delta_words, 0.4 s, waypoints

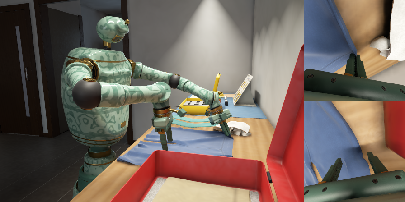R 54 331 905, 14 99 9, -31 13 -94, 69. L 397 400 1218, 39 90 -20, 90 -31 31, 3. Base. Camera 432, 0 17 99, 100 3 0

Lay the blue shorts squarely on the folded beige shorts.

R left 59 down 34 away 18 tipnear 2 ccw 1 tipleft 7 close 8 L right 0 close 2 B499500500
